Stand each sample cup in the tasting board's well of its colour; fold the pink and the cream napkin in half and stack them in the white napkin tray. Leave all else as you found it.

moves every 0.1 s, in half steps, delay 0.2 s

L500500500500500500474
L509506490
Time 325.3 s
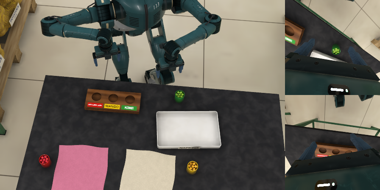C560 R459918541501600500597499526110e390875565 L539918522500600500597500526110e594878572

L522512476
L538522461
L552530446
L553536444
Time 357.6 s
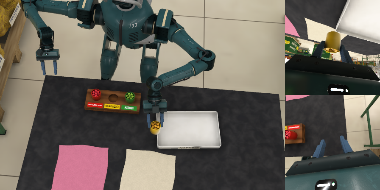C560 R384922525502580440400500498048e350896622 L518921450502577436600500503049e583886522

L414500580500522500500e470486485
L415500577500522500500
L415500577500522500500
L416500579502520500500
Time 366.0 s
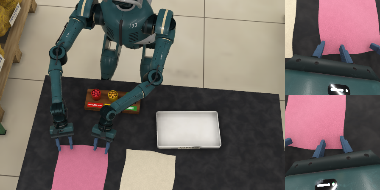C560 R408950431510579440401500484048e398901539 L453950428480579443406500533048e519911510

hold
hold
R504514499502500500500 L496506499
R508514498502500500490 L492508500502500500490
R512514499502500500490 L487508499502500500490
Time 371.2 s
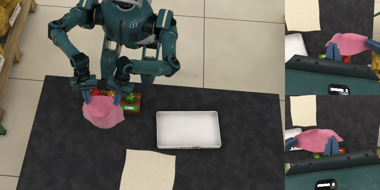C560 R443884465510592462401507492002e403861546 L477884461480592466408495540002e538880509

R567490568520504497500 L568490564520506497500e575466523
R563490565518504498500 L566492561519506495500e570468527
R559490560516504498500 L560494556519504495500e562472529
R546492547514504497500 L547494542516504498500e547478526
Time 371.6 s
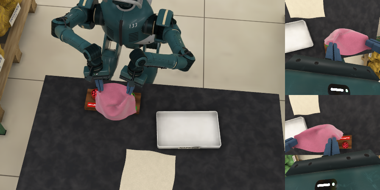C560 R457882480510596475401510497002e408857547 L491882474481596480410491543002e555873512

R534496533510504498500 L534496529510502500500e534484521
R516498517 L516498515e519492512
L505500505502500500500e507496504
hold
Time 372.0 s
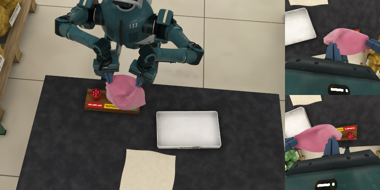C560 R466880489511598482401511501002e412855548 L500881482482598489411488543002e565868518

hold
L500500500
hold
hold
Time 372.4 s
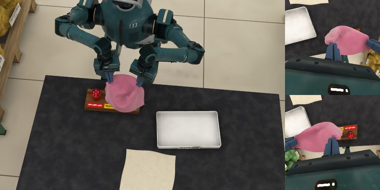C560 R467880489511598482401511501002e413854548 L500881482482598490411488543002e566868518

hold
hold
B500501501
B499506504
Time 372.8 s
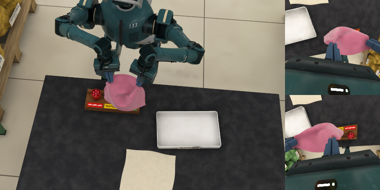C560 R466880489511598482401511501002e413854548 L500881483482598490411488543002e566868518

B498514509
B497522515
B496527519
B496531521
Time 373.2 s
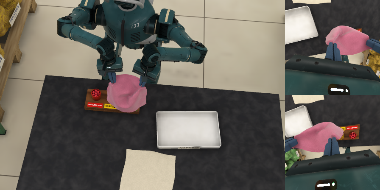C560 R472880488512598482401512499002e416854547 L506881483483598489410489542002e570867519

B495532522
B495531521
B496528519
B497523515
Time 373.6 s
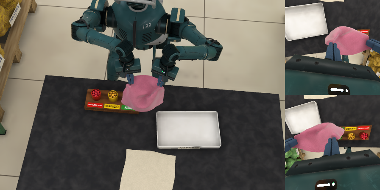C560 R493880487512598483401511493002e433854542 L528881483483598488407488536002e588868523

B498515511
B499507506
B500504503
B501508506
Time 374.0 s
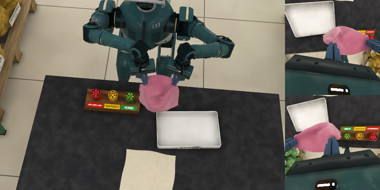C560 R508880486513598484401511489002e446854538 L542881484483598487406488532002e602868527

B502517512
B503525517
B503530521
B503532523
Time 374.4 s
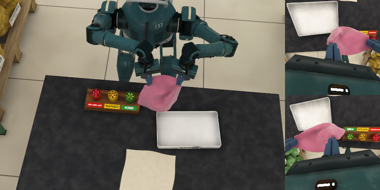C560 R514880485514598484402512487002e451854536 L549881484484598487405489530002e607867529

B503531523
B503529521
B503525518
B502519513
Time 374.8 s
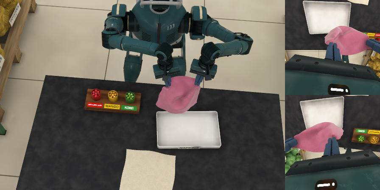C560 R536880483514598485403511480002e469854530 L571881484485598486404488524002e625868532

B501511508
hold
hold
hold
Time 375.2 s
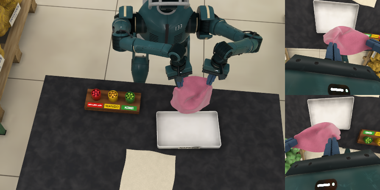C560 R548880483515598486403511477002e481854526 L582881485485598485403488520002e637868535

hold
hold
hold
hold
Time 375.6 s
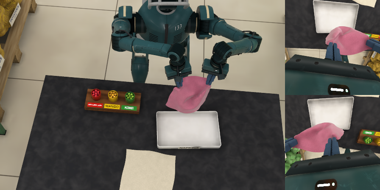C560 R547880483515598485403511477002e480854526 L581881485485598485403488520002e637868535

hold
hold
hold
hold
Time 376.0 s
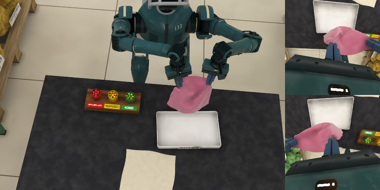C560 R547880483515598485403511477002e480854526 L582881485485598485403488520002e637868536

hold
hold
hold
hold
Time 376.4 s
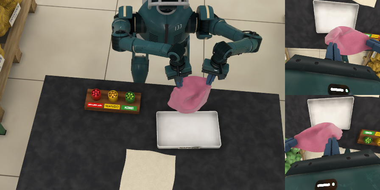C560 R547880483515598485403511477002e480854526 L582881485485598485403488520002e637868536

hold
hold
hold
hold
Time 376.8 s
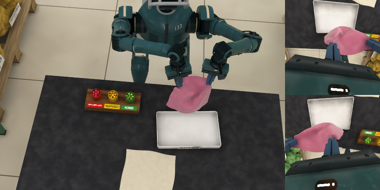C560 R547880483515598485403511477002e480854526 L582881485485598485403488520002e637868536

hold
hold
R500522498 L500522496500502500500e508504504
R500546496498502498500 L498546490e516508508
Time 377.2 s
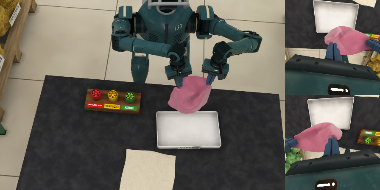C560 R547880483515598485403511477002e480854526 L582881485485598485403488520002e637868536

R498568492498506498500 L500568486498504502500e522522506
R498578490498506500500 L500578484498506502500
R500584488500506500500 L500584478498506500500
R500582480498506500500 L501582470498506500500
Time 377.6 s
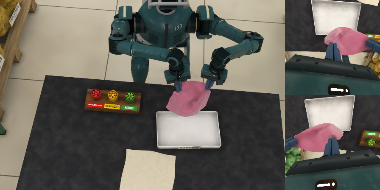C560 R547891482515598484403512479002e477858524 L581891483485598485403488523002e639870537

R499572462494504500500 L501572458494504500500
R501562446488500500500 L501562444488502500500
R501552434486500500500 L501554432486500502500
R501548430486500500500 L501550428486500502500
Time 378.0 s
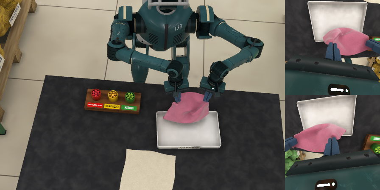C560 R547907475514597480402511482002e475865521 L582908475484597482404489527002e642878535

R503544426486500500500 L501544426486500500500
R503538426486500500500 L499540426486500500500
R501534426486500500500 L499536426488498502500
R501532428488500500500 L501532428488498502500
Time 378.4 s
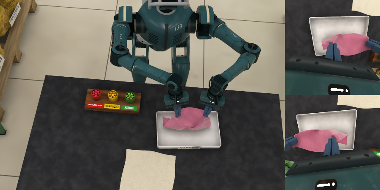C560 R547917460514595471402509481002e478871518 L582918460484595473404491528002e639883531

R501524442490498500500 L501524440490500500500
R503516460492498500500 L501516456492500500500
R500508478 L500508478494500500500
L500502494
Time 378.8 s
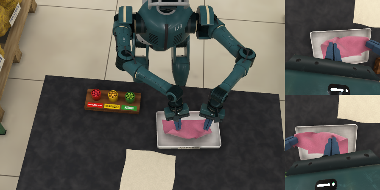C560 R547924446514592464402507480002e485878516 L582925446483593467404493528002e633887527

hold
hold
hold
hold
hold
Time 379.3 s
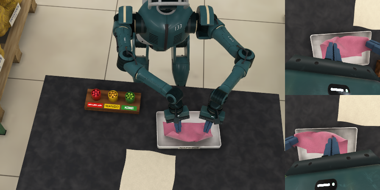C560 R547924445514592463402507480002e486879516 L582925444483592465404494529002e632888526

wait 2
R498520504498500500500 L496520504500498500500
R494540510496500502500 L494540510498498500500
R492556522 L492558524498498500500
R491560536498498500500 L493560538496496502500
R495556548498496500500 L495556550
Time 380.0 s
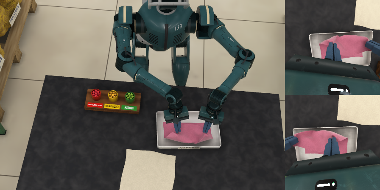C560 R547928446514591462402506480002e484880515 L581929445484592464404494528002e633890526

R497548554500496500500 L499548556500498500500
R499542550 L499542552502498500500
R497542540502498500500 L499540542
R499540532e488506500 L499542532500498500500
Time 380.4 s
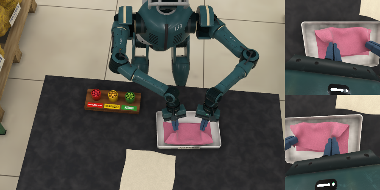C560 R546940455514591460403505478002e476882515 L580941455484591462404494526002e641895531

R498536524e492504500 L500540524
R500526514500498500500 L500528516
R500514504 L500514506
R494506500 L506506500
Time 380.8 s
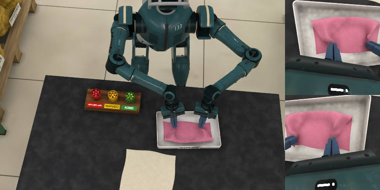C560 R546948462514591461403506477002e473883515 L580950463484591462403493525002e645898534

R488506500502500500538 L512506498502500500538
R486506500 L514504498
R488504500 L512504500
R492504500
